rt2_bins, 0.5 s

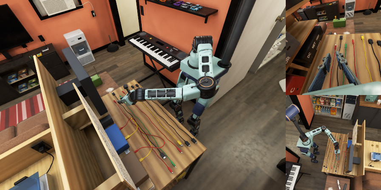R 616 -193 108, 23 -72 -65, -95 -31 1, 23. Base. Camera 800 487 889, -32 -58 -74, -80 59 -11

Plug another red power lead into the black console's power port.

0 143 68 93 128 127 75 213 128 128 128
